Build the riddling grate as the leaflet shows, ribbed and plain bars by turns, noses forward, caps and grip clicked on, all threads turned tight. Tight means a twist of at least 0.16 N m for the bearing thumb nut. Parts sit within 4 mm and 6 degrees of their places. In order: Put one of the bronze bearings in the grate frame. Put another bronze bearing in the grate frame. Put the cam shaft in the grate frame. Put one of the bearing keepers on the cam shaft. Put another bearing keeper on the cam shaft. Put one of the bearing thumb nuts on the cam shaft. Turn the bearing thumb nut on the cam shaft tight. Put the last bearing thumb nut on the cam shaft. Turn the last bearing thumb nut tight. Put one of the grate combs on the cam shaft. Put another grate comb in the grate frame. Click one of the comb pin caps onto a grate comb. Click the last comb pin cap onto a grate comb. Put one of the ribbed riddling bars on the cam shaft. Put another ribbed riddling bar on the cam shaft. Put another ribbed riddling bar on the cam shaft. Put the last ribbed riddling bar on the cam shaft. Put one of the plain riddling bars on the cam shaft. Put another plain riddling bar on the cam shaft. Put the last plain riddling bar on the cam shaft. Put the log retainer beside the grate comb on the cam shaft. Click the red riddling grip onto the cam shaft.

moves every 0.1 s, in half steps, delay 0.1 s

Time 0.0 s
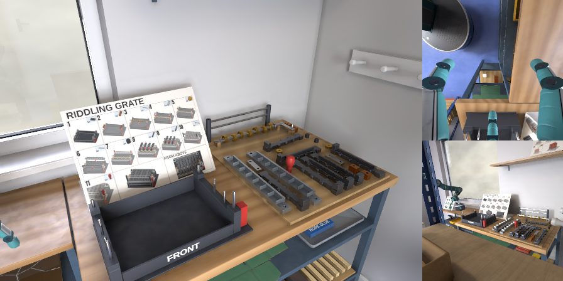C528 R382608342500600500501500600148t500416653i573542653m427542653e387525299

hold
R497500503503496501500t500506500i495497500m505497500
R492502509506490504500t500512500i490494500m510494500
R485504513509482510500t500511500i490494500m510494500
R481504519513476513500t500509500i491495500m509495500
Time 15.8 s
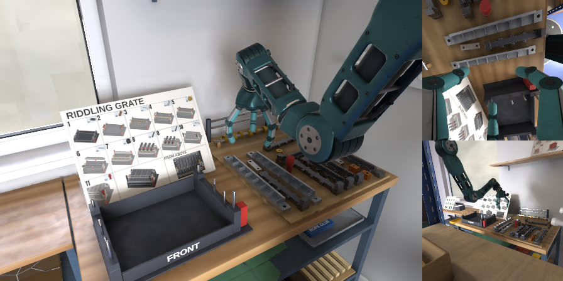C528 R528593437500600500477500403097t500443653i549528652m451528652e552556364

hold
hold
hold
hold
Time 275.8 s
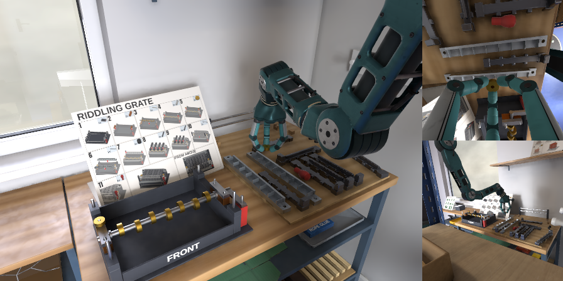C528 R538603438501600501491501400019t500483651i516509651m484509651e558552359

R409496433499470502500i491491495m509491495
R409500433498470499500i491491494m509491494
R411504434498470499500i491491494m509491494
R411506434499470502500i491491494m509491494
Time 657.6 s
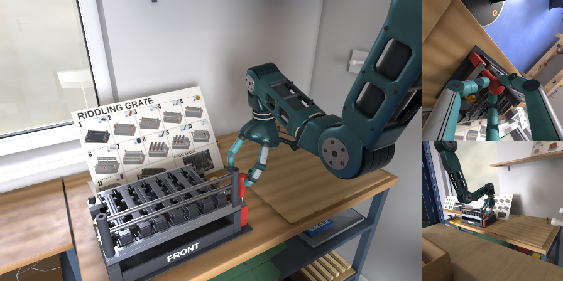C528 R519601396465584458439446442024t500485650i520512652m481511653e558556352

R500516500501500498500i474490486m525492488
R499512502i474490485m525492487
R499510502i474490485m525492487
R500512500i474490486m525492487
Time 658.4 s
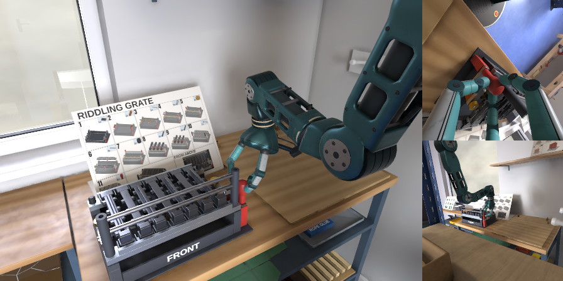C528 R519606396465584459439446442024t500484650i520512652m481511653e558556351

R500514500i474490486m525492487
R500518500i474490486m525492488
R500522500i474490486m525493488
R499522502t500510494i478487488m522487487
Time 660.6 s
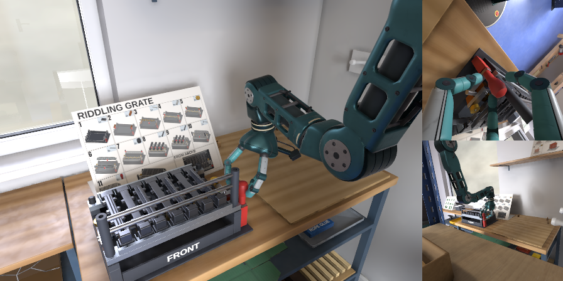C528 R519608396465584459439446442051t500468652i531518652m472516652e558556351

Ri498499500
Rt500499500
hold
R500498500
R503486503
R508472508
R512452514502500501500
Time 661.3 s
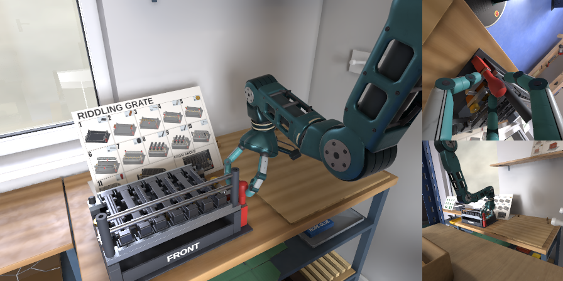C528 R519607396465584459439446442050t500467652i529517652m471517652e558556351

R514438517505500504500
R528432527512500507500
R544434539518500510500
R560454554511500505500
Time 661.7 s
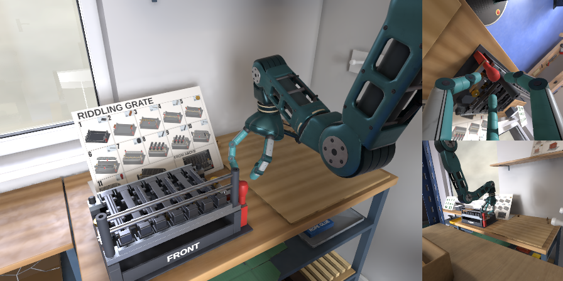C528 R523596400463585463440447440050t500467652i529517652m471517652e559556352

R566480563499500497500
R562496564490498493500
R551504553486498492500
R536506537487500494500
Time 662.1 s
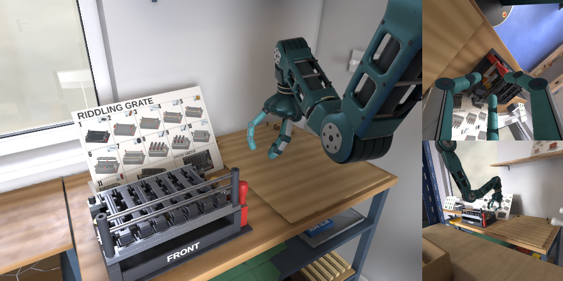C528 R536590412462585464440448439050t500467652i529517652m471517652e560553361

R523508523493500497500
R511504509
R504502502501500498500
hold
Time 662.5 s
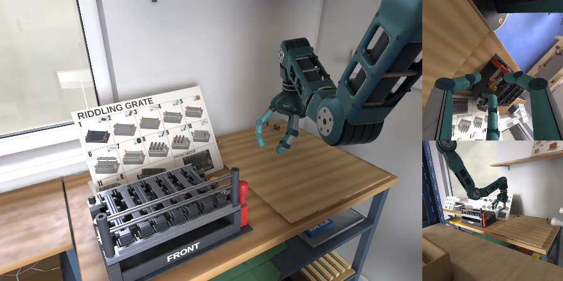C528 R541591417465584459439446442050t500467652i529517652m471517652e561551368

hold
R500500500
hold
hold
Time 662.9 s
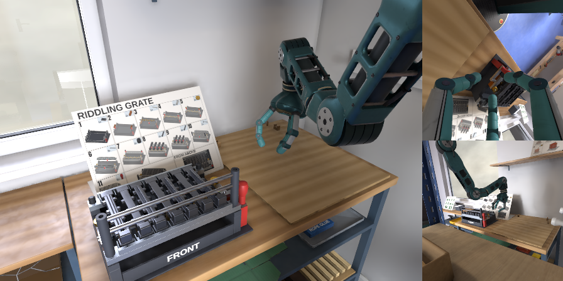C528 R541591417465584459439446442050t500467652i529517652m471517652e561551368

hold
hold
hold
hold
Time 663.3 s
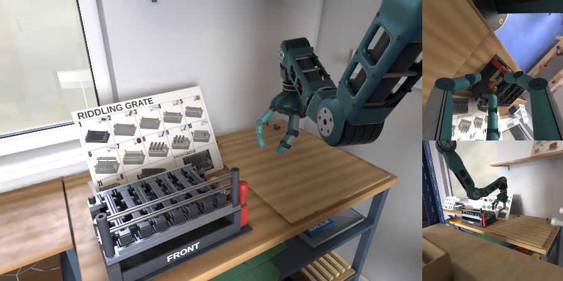C528 R541591417465584459439446442050t500467652i529517652m471517652e561551368

hold
hold
hold
hold
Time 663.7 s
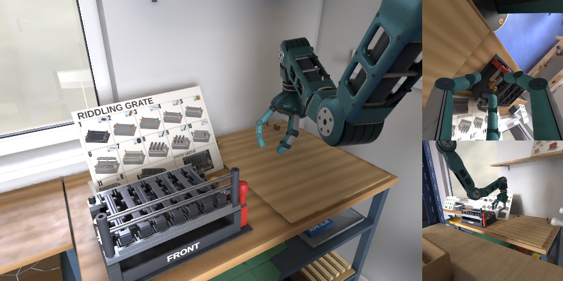C528 R541591417465584459439446442050t500467652i529517652m471517652e561551368

hold
hold
hold
hold
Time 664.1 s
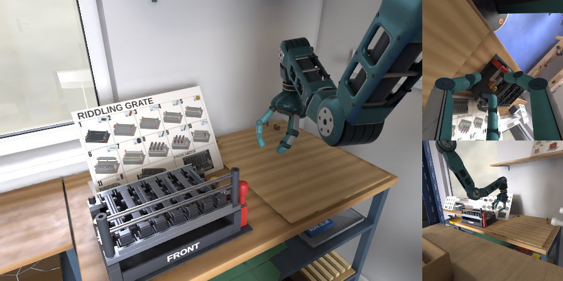C528 R541591417465584459439446442050t500467652i529517652m471517652e561551368

done
